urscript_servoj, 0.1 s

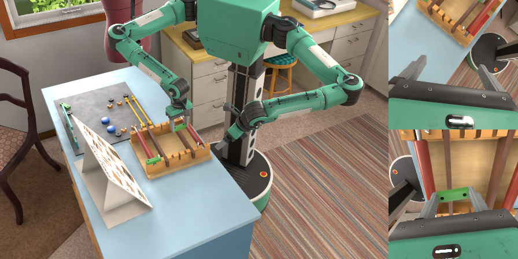R joints 85 21 -106 104 81 -74 19, 504 -24 135, 0 -1 -100, 92 -40 0, 63. L joints 75 61 -82 104 108 -67 -55, 562 246 236, -2 -53 -85, -100 4 1, 110. Torso joints 780. Base. Camera 1602 760 1267, -64 -41 -65, -54 84 0
servoj([1.4863, 0.3633, -1.8572, 1.8140, 1.4084, -1.2939, 0.3281]) # right
rq_move(110) # right
servoj([1.3159, 1.0598, -1.4352, 1.8079, 1.8803, -1.1731, -0.9685]) # left
rq_move(0) # left
set_torso([0.780])
set_base([0.000, 0.000, 0.0000])

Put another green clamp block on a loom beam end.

servoj([1.4867, 0.2329, -1.8380, 1.7214, 1.4358, -1.3040, 0.4218]) # right
rq_move(132) # right
servoj([1.3168, 1.0602, -1.4345, 1.8087, 1.8812, -1.1737, -0.9680]) # left
